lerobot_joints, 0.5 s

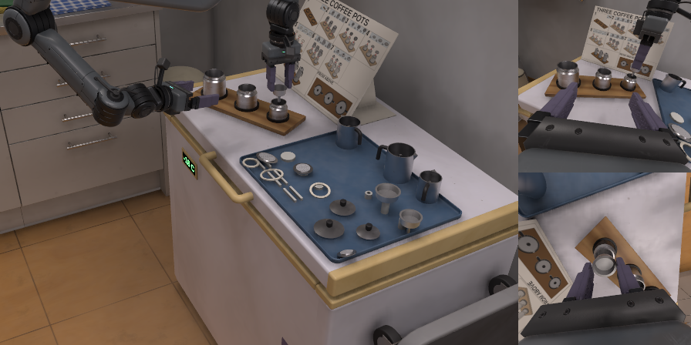R joints 64 37 -100 102 -69 -25 115, 374 -169 122, -1 -1 -100, -62 79 0, 42. L joints 11 31 -109 94 71 -6 -153, 264 21 119, 84 -49 -23, -51 -86 0, 94. Torso joints 614. Base. Camera -1231 -519 951, 80 20 -57, 26 -97 3
{"right_j1.pos": 63.9, "right_j2.pos": 36.8, "right_j3.pos": -99.9, "right_j4.pos": 102.2, "right_j5.pos": -69.1, "right_j6.pos": -25.4, "right_j7.pos": 114.5, "right_grip.pos": 45, "left_j1.pos": 11.2, "left_j2.pos": 30.5, "left_j3.pos": -109.3, "left_j4.pos": 94.5, "left_j5.pos": 71.2, "left_j6.pos": -6.0, "left_j7.pos": -152.5, "left_grip.pos": 100, "t1.pos": 614.4, "forward.pos": 0.0, "left.pos": 0.0, "turn_left.pos": 0.0}

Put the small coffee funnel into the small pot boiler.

{"right_j1.pos": 63.0, "right_j2.pos": 36.5, "right_j3.pos": -100.2, "right_j4.pos": 101.0, "right_j5.pos": -67.7, "right_j6.pos": -26.0, "right_j7.pos": 113.4, "right_grip.pos": 35, "left_j1.pos": 11.2, "left_j2.pos": 30.6, "left_j3.pos": -109.3, "left_j4.pos": 94.6, "left_j5.pos": 71.2, "left_j6.pos": -6.0, "left_j7.pos": -152.5, "left_grip.pos": 100, "t1.pos": 614.4, "forward.pos": 0.0, "left.pos": 0.0, "turn_left.pos": 0.0}
